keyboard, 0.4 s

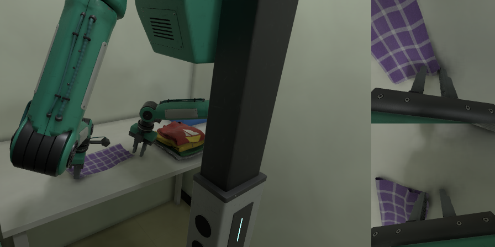R -161 578 1016, -22 97 8, 92 23 -33, 26. L -356 578 825, -16 97 16, 21 20 -96, 26. Base. Camera 603, 3 38 92, 100 -9 0

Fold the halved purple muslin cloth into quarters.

R> d14 r17 s5 k3 q1 l7 z3 L> d4 r17 s15 k6 q1 l2
